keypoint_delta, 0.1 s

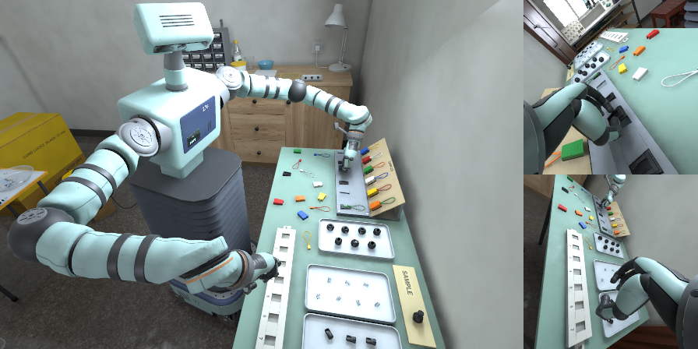R -32 526 299, 1 100 0, 82 -1 57, 15, tips 14 20 91, 14 59 91, 5 36 62. L 283 649 842, -18 98 2, 19 1 98, 5, tips 15 -25 91, 15 -49 92, 6 -36 57. Base. Camera 688, -4 62 79, 100 6 0

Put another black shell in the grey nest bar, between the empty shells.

R500500500496500497504500502t500499500m500500500 L500505499499499496501499506t500497498i500503499m500500501 B500500500
